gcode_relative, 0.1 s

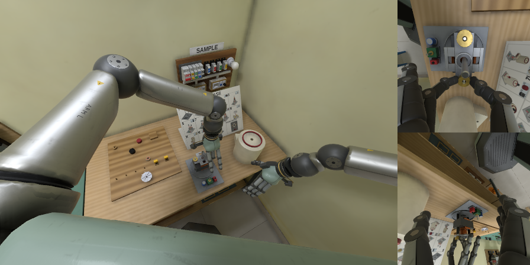R 400 -207 948, 11 46 -88, -97 25 1, 126, tips 0 -76 145, 23 74 147, 0 74 147, -23 74 146. L 495 -3 958, 0 1 -100, 90 43 1, 18, tips 0 19 144, 23 -91 139, 0 -16 145, -23 -90 139. Base. Head 7 51. Camera 131 7 1574, 62 7 -78, 11 -99 0

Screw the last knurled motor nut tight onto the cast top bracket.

T2 G91 G1 X0.0 Y0.0 Z0.0 A0.1 B0.0 C-11.0 S2.7
T2 M100 (index) 0.0 2.2 0.9
